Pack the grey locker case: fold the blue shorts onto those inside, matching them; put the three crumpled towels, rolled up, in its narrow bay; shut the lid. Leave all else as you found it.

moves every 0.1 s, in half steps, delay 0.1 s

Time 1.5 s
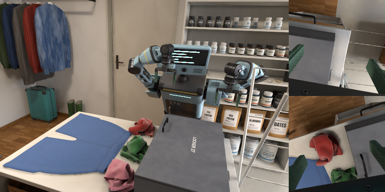C520 R537581550500600501592500462110e484563594 L628603514500600499592500461110e692562556

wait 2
R500502500 L500502500
Re496494501 Le502494499
Re494490502 Le502488499
Re494490502 Le502486499
Re494490500 Le504486499
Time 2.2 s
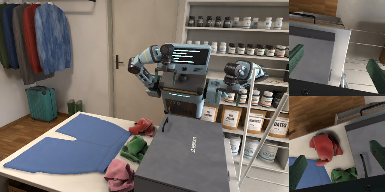C520 R537581550500600501592500462110e483562594 L628603514500600499592500461110e692561556

Re492486502 L499502498e504482499
Re490484503 Le504480499
Re490484501 Le503478497
R500502500e490482501 Le505474496
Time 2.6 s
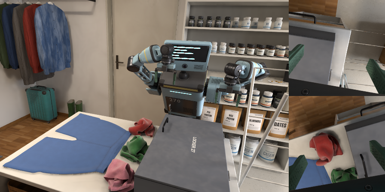C520 R537581550500600501592500462110e482559595 L628603514500600499592500461110e693557556

Re490480503 Le503472497
Re490478503 Le503472497
Re490478503 Le503472497
Re490478503 Le503472497
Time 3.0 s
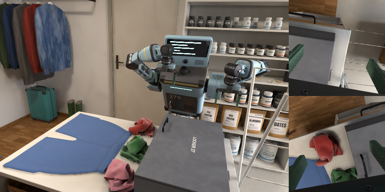C520 R537581550500600501592500462110e480555595 L628603514500600499592500461110e693551555

Re492480501 Le503472495
Re492476502 Le501470496
R500502500e492476502 Le501470496
Re492478502 Le501468496
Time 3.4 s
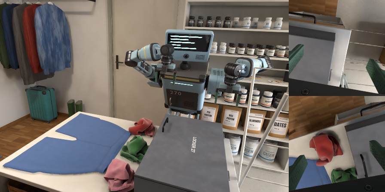C520 R537581550500600501592500462110e478549596 L627603514500600500592500461110e694545554

Re494476502 L501500497e498466494
Re494474502 Le498466494
Re495474504 Le496464495
Re497474503 Le496464495
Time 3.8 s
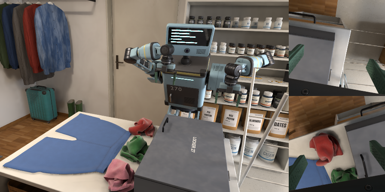C520 R537582550500600501592500462110e476544596 L628603514500600500592500461110e694537553

Re497472503 Le496464493
R500498500e497470505 L500500500500498500500e494462494
Re499474504 L500500500e492466494
R500500500e499480504 Le494472496
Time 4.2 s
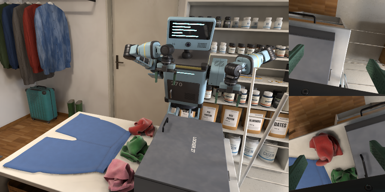C520 R537581550500600501592500462110e476538597 L628603514500600500592500461110e693529552

Re499482504 L500498500e495478497
Re501484504 Le495480497
R501498502 L500496500
Re501490504 Le498488501
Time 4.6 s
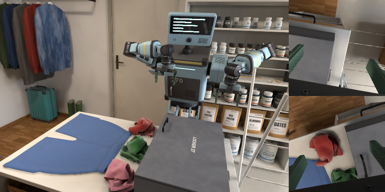C520 R537582550500600501592500462110e476534598 L628604515500600500592500461110e691524551

R500498500 L500498500
L499496498
hold
hold
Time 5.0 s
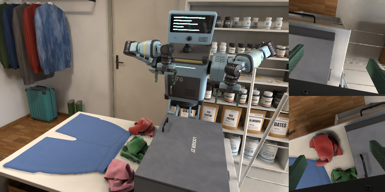C520 R537581550500600501592500462110e476533598 L628603514500600500592500461110e691522551

R501498502
hold
B500500501
B500500508
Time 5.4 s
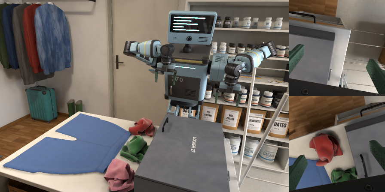C520 R537581550500600501592500462110e476533598 L628603514500600500592500461110e691522551

B500500520
B500500535
B500500548
B500500558
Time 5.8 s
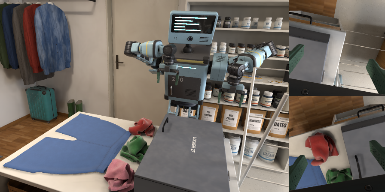C520 R542581547500600501594500467110e478533592 L635603517500600500594500467110e696522557

B500500566
B500500571
B500500573
B500500570
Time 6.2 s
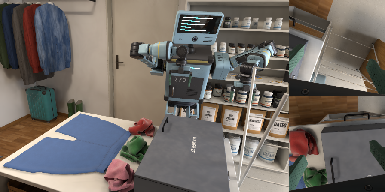C520 R562581539500600501599500486110e491533570 L659603527500600500599500486110e711522579

B500500566
B500500559
B500500549
B500500536
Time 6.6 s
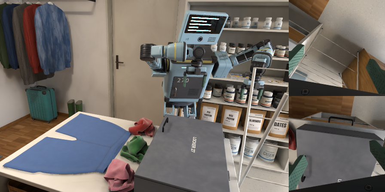C520 R583581535500600501600500506110e507533551 L680603543500600500600500506110e721522604

B500500522
hold
hold
R497502499500500500495 B500500500
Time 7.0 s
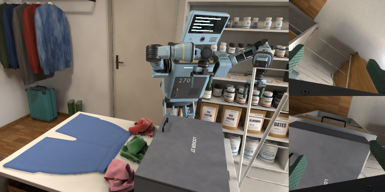C520 R591581535500600500599500514110e514533545 L688603550500600500599500514110e724522614

R485510492498504501500
R472518484496508501491
R463522478494510500500
R461524477494510500495
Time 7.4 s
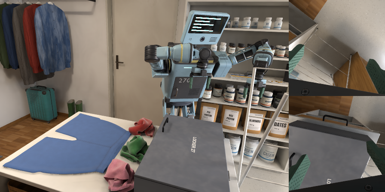C520 R588583533499600499599501511100e511534546 L688603550500600500599500514110e724522614

R459524478494510500500
R458526476494510500494
R456526475494510500500
R453528473494512502494e464508512
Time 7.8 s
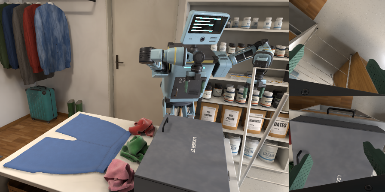C520 R579589528499600494600501503089e503538547 L688603550500600500599500514110e724522614

R451530472492512502500
R451528472492512501494
R451530472494512500500
R451532472494512500493
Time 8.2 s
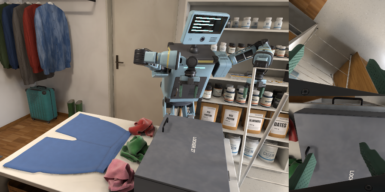C520 R568595522498599489600502494077e495541549 L688603550500600500599500514110e724522614

R451532472492512501500
R451530472492514501494
R451528472492514502500
R453528473492512502495
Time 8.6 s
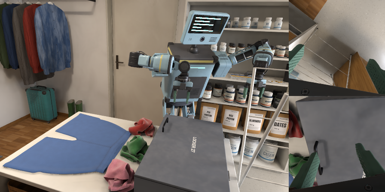C520 R557602515496599484599501484064e487545553 L688603550500600500599500514110e724522614

R454528475494510500500e475512514
R456526476494510500495e476508516
R459522478494510500500
R461522477494510500496
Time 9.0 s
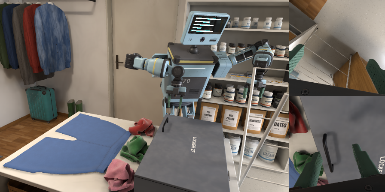C520 R547608510494598480597501476054e481549556 L687603550500600500599500514110e724523614

R462526479494510502500
R466520480494510502500
R479512488
hold
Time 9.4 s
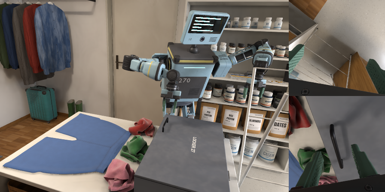C520 R539613505492597476595500468050e477551558 L688603550500600500599500514110e724522614

hold
hold
R499512498500500500496
R498522494
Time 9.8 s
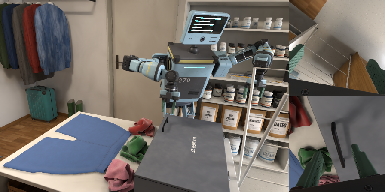C520 R538614504491597476595500468049e477552558 L688603550500600500599500514110e723522614

R498530492500500500496
R499532492
R498534492499500498495
R497534490
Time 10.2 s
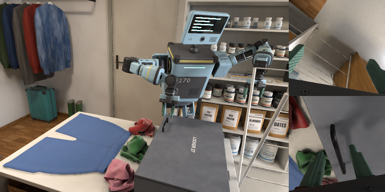C520 R538621503492597476595500468037e477554557 L688603550500600500599500514110e723522614

R497534490500500500496
R498532492
R498530494498500501497
R498526494
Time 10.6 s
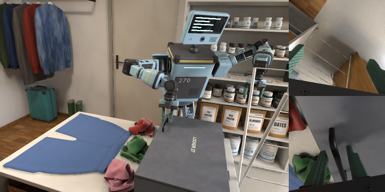C520 R537628501492597476595500468030e478558556 L688603550500600500599500514110e723522614

R499514496
hold
hold
R500500500500500500495
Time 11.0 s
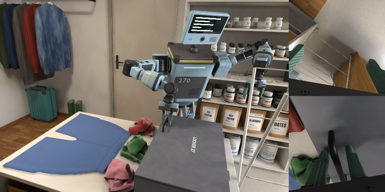C520 R537631500492596475595500468030e478559556 L688603550500600500599500514110e723522614

hold
R500500500500500500495
hold
R500500500500500500495
